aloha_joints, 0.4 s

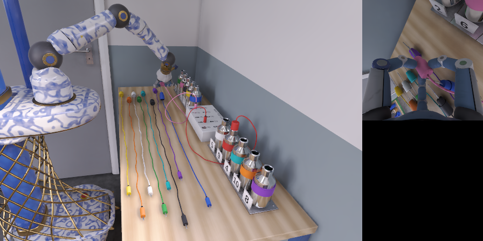R joints -27 59 -7 76 64 48 64, 575 375 79, -1 63 -78, 6 -77 -63, 26, tips 0 -21 132, 18 10 132, -19 9 132. Torso joints 556. Base. Camera 320 -973 559, 25 85 -47, 97 -25 6
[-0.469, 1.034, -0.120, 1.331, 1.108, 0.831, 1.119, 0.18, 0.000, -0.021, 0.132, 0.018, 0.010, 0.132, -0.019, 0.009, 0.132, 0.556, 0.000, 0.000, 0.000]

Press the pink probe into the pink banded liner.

[-0.584, 0.934, -0.227, 1.278, 0.879, 0.890, 1.128, 0.07, 0.000, -0.018, 0.130, 0.011, 0.007, 0.128, -0.011, 0.006, 0.128, 0.556, 0.000, 0.000, 0.000]
